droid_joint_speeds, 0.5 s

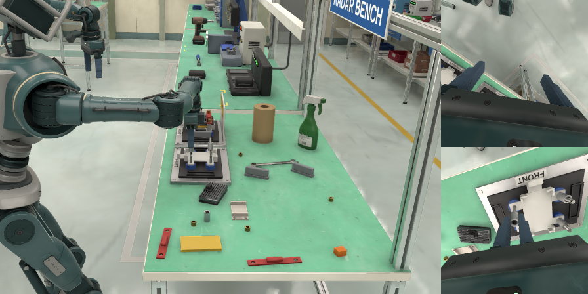R joints 87 27 -89 79 -93 88 -96, 537 -127 970, 0 0 -100, 53 85 0, 16. L joints -15 127 37 123 -51 84 -132, 328 256 1162, 0 0 -100, 0 100 0, 110. Torso joints 430. Base. Camera -235 -1491 1619, 51 77 -39, 84 -54 3

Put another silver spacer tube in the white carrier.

[-0.14, -0.02, -0.06, -0.05, -0.09, -0.15, -0.02, 1.00, 0.00, 0.00, 0.00, 0.00, 0.00, 0.00, 0.00, 0.00, 0.000, 0.000, 0.000, 0.000]
